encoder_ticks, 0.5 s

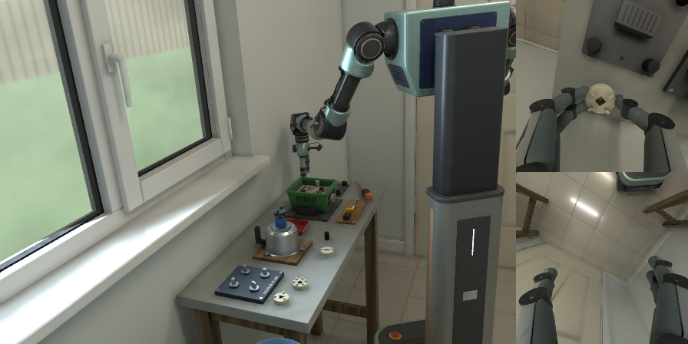R joints 37 15 59 12 -97 -98, 599 -367 164, 0 0 -100, 0 100 0, 126, tips 0 -75 146, 12 74 147, -12 74 147. L joints 19 17 67 16 -87 -23, 514 373 58, 0 0 -100, -96 29 0, 33, tips 0 24 145, 12 -25 146, -12 -25 146. Torso joints 870. Base. Camera -1371 730 745, 94 -8 -33, -12 -99 -10
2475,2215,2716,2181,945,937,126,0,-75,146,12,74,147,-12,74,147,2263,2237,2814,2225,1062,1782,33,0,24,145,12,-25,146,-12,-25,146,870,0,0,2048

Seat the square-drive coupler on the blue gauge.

2475,2215,2714,2180,946,937,126,0,-75,146,12,74,147,-12,74,147,2128,2315,3131,2316,892,1435,18,0,-3,132,12,-1,137,-12,0,137,870,0,0,2048
